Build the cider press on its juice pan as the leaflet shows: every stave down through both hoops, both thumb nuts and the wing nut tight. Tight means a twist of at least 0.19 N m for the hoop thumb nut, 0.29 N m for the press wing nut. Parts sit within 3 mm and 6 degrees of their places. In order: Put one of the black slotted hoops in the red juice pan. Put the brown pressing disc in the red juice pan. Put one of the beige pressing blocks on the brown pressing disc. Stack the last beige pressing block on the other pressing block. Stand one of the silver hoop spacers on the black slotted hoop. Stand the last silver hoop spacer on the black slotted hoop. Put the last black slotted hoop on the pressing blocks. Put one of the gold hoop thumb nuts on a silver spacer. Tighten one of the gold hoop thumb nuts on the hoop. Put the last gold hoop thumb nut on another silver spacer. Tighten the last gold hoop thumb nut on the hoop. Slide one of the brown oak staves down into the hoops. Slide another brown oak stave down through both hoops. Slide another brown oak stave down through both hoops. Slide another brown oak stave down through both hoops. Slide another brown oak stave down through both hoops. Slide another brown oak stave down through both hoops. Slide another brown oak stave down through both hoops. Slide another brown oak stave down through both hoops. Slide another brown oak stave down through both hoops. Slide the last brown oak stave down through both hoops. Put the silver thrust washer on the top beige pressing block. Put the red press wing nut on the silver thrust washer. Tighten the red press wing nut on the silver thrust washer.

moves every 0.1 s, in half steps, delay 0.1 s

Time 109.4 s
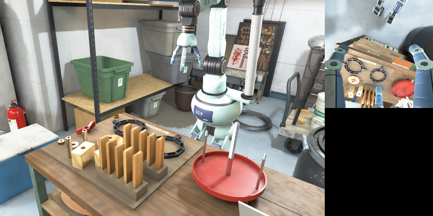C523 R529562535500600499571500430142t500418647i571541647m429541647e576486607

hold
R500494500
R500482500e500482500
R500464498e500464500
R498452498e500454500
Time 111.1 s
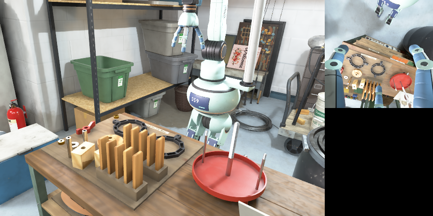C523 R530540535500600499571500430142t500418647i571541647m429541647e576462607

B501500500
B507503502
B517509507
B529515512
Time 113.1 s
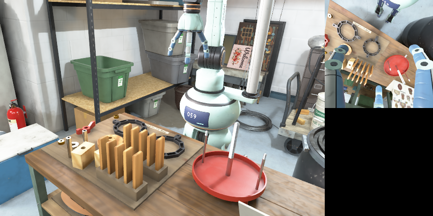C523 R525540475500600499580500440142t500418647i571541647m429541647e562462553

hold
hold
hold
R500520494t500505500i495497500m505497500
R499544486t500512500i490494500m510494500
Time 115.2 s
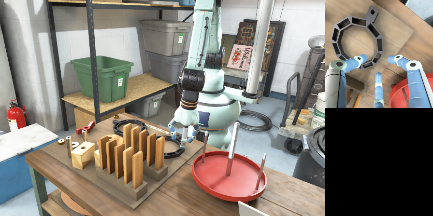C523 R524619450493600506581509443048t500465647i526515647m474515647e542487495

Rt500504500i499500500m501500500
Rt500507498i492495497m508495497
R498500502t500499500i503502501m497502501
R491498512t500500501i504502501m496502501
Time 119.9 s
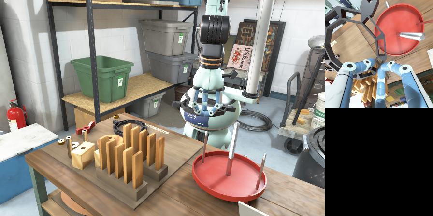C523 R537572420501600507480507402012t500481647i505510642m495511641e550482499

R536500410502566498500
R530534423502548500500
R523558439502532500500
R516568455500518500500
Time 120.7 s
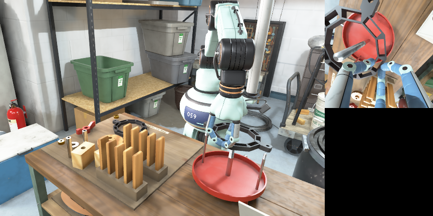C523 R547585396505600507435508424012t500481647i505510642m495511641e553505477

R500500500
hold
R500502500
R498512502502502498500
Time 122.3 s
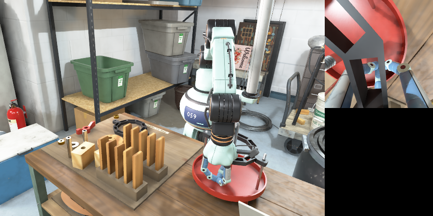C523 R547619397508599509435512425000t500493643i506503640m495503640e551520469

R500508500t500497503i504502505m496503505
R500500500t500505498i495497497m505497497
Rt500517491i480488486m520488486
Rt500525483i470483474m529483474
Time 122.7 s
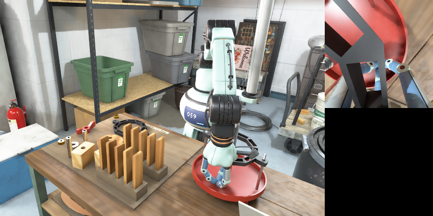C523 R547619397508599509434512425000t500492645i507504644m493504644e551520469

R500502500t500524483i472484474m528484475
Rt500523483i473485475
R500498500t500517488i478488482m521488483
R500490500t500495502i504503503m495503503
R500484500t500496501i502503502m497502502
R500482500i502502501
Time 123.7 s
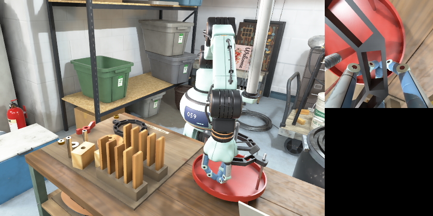C523 R547616397508599509435512425000t500492644i506505644m493505644e551518470

Rt500502499i497498498m503498498
R500496498t500499500i500500499m500500499
R500488498502500500500t500491501i507504501m493504501
R500480498504500500500t500482502i516509502m484509502
R500478500504500500500t500480502i518510503m482510503
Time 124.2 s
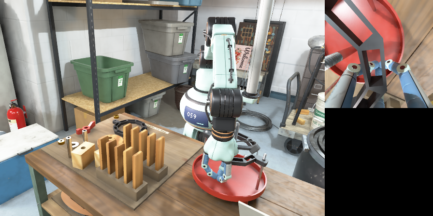C523 R547614397508599509435512425003t500491644i508505644m492505644e551518470

R500478500504500502500
R500478498504500502500
R500478498504500500500
R500478498504500500500i501500500m499500500
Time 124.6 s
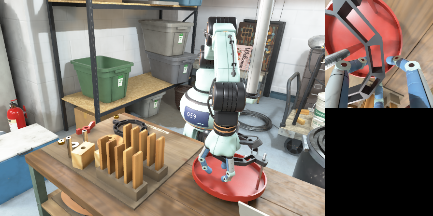C523 R547609396507599512434514426042t500471646i525515647m475515646e552518470

R500478500506500500500
R500478500
R500478498504500502500
R498476498504500502500m501500500
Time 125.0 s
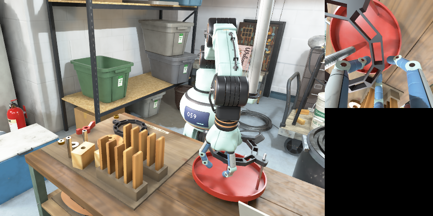C523 R547604396507599515434516426043t500471646i525515647m474514646e552519469

R500478498504500500500
R500480498504500500500
R500484498
R500492500502500500500
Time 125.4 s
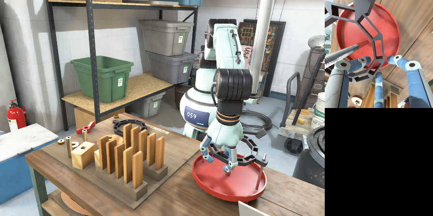C523 R547599396506598518434517427042t500471646i525515647m475514646e552520469

hold
R500500500
hold
Rt500510500i490494500m509495500
R500500504t500511500i489494500m510494500
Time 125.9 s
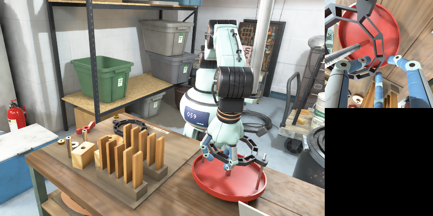C523 R547598396506598519434518427042t500471646i525515647m475514646e552520469

Rt500512500i489494500m510494500
Rt500501500i492495500m508495500
R500500500t500510495i489492493m511493493
Rt500521488i477485482m522486483
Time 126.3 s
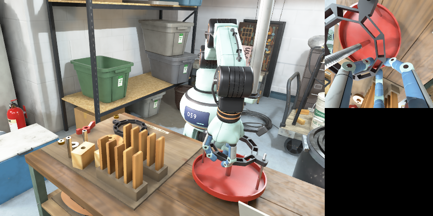C523 R547598397506598519434518427022t500478648i514510648m485510648e552519469

Rt500531481i471481473m528481474
Ri479482480m520482481
Rt500531481i482481483m518481484
Rt500530483i483480484m517481485
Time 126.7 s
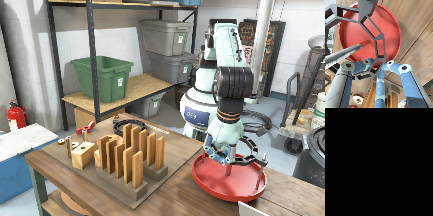C523 R547599397506598519434518427011t500480646i506508642m494508641e552519469

Rt500529483m517480485
R498498500
Rt500530482i483479483m516479484
hold
Ri484479484m515479485
hold
R500496500t500531481i485478484m514479485
R500494500496500500500
R500490500492500500500i486478485m513479486
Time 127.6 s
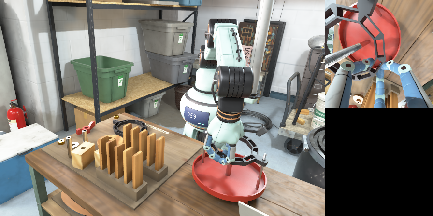C523 R547598397506598519434518427010t500479646i506507642m494507642e552519469

R500486500490500500500
R500482502490500500500i487478485m512478486
R500480502488498499500
R500480500490498500500t500532480i488477485m511478486
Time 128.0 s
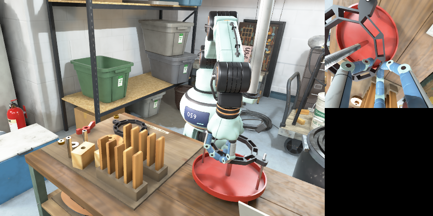C523 R547597396506599510435512425011t500479646i506507643m494507642e552511473

R500482500494500500500
Rt500530482i477483478m522484479
hold
hold
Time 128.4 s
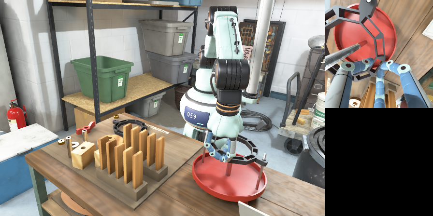C523 R547596396506600508435510425011t500479646i505508643m495508642e552509474

Rt500525487i481485483m518486484
Rt500510496i492494495m507494495
Rt500499500i501500500m499500500
Rt500497500i503501500m498501500
R500494502t500495499i504503500m496503500
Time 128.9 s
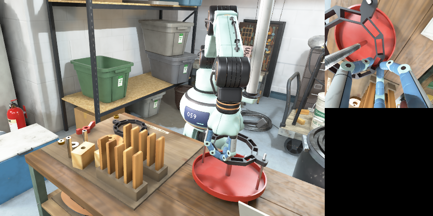C523 R547594396506600507435509425012t500478647i506508643m493508643e552509474

Rt500494500i512506502m489505502
Rt500498500i513505503m487505503
Ri511503502m489503503
Ri507501501m493502502
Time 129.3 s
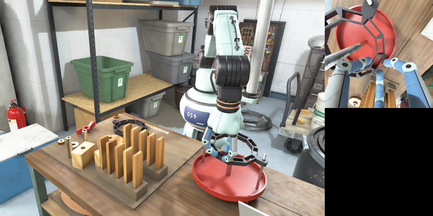C523 R547594396506600508435510425033t500473647i519513646m481513645e552509475

R500490500i504501501
R498476500
R494472508498496500500m498500501
R487476519496488500500
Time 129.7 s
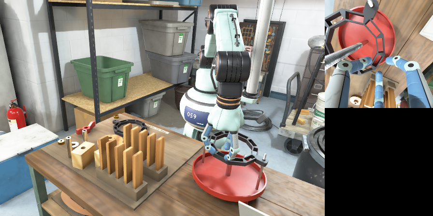C523 R546590397506600507435509424037t500473647i523514646m478514646e552506476

R476482535492478500500m499500500
R470490549490472500500
R475494559488466499500
R487496563488464499500
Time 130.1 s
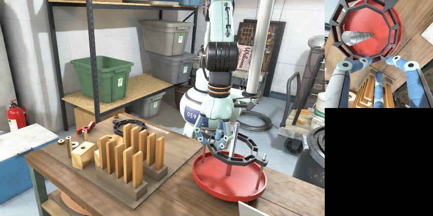C523 R541588405506600502449505414038t500473647i523514647m477513646e550498483

R505498564488464499500
R521500559490466500500
R524504549492472500500
R520510537494480500500
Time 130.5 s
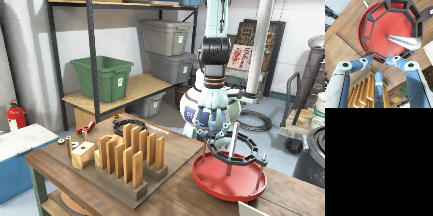C523 R543588419507600494476495403038t500473647i523514647m477513646e551483497

R511518521496488500500
R506522508
R502524502
R500522500
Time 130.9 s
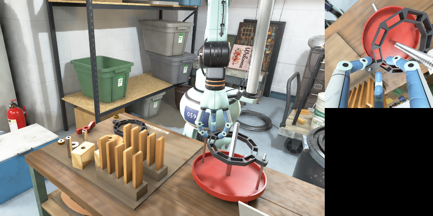C523 R545592422507599492481493402038t500473647i523514647m477513646e551482499

R500512500
hold
R500500500
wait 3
R500500498t500511500i491494500m509495500
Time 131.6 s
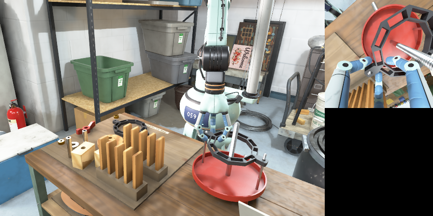C523 R545595422507599492481494402038t500473647i523514647m477513646e551483497

R502502496t500512500i490494500m510494500
Rt500513500i489494500m510494500
Rt500506497i494497497m505497497
Rt500517490i482489488m519489488
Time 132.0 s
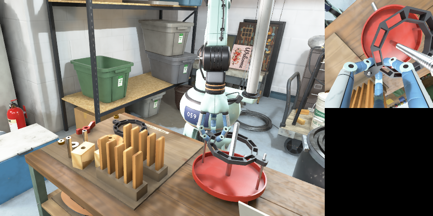C523 R545594422507599492481494402023t500481649i516510648m483510648e551483497

Rt500527483i470482476m530482476
Rt500527483i470482476m530482476
Rt500529482i468481474m532481474
hold
R498500498496498500500
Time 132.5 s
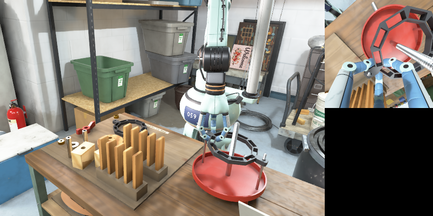C523 R545595422507599493481494402020t500482646i515509646m484509646e551483497

R498504500494498500500
R498506500492500500500
R498510500492500500500
R498512500492500500500
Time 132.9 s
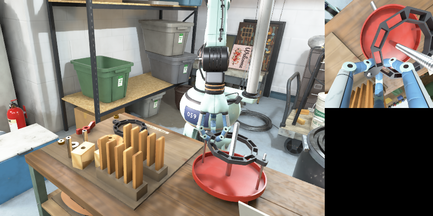C523 R545595422507599488482489402020t500483646i515509646m485510645e551482498

R498516500492500500500
R498518500492500498500
R498520500494500498500
R498520498496500500500
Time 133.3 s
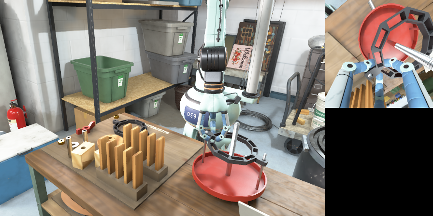C523 R545596422508598482481484403019t500484645i515510646m485511645e551481500

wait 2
R498522498
R496526498
R496528498
R496530498
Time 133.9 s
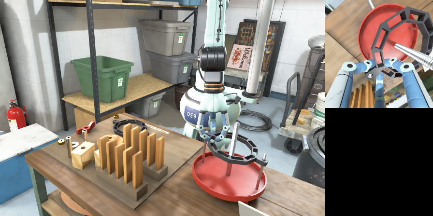C523 R545596422508598481481483403019t500484645i515511646m485511645e551481500

hold
R496530498
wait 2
R496530498502498498500
R496530498504498496500
hold
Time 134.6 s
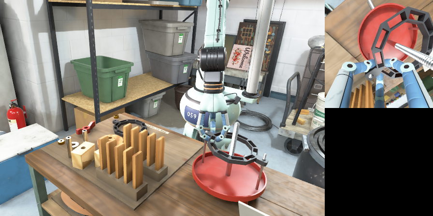C523 R545596423508598482481483403019t500484644i515511646m485512645e551481500

R496530496504500496500t500525485i468479474m531479476
R496530496504500496500
R496530498504500496500
hold
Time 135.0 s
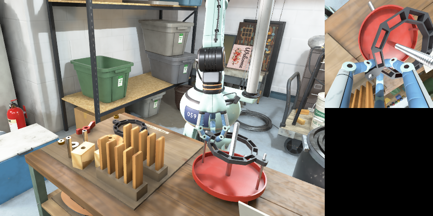C523 R545596422510598483480486403019t500484644i515511646m485512644e550481499

hold
R496532498504498498500
R496534498
R496536498504500498500
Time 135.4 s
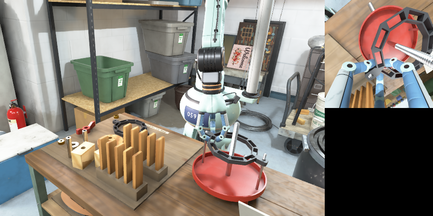C523 R545596422511598485480487403019t500484644i515511646m485512644e550482499

R496538498504500496500
R496540500
R496542500504498498500
hold
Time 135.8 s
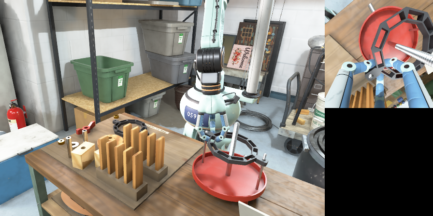C523 R545597422512598485479488403018t500485644i516509646m487511642e549483497

Rt500520487m525484481
Rt500513493i479489484m516489489
Rt500514492i478488483m517489488
R498498500t500515491i477487481m518488486
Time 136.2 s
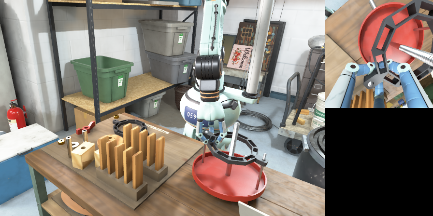C523 R545601422513598487480490403000t500494641i507503642m496503639e549485496

Rt500508495i485492488m511493492
Rt500493501i501502499m495502502
Rt500483505i513509504m483509507
Rt500482505i514509504m482510507
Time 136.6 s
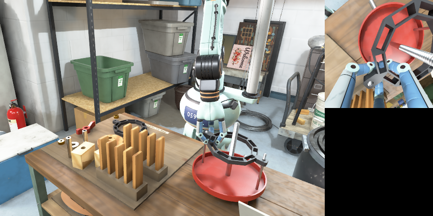C523 R545601422513598487480490402002t500490642i508504642m494504640e549484496

Rt500488503i514509504
Rt500496501i507504502m494503502
Ri502501501
hold
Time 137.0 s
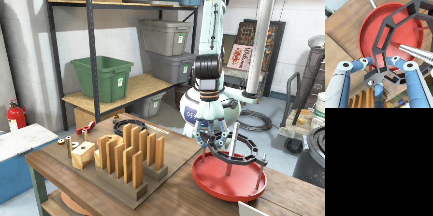C523 R545601422513598487480490403035t500475646i522513647m479512646e549484496

R500492500502500500500
R500484500504500500500
R502480498504500502500
R502480498506500502500
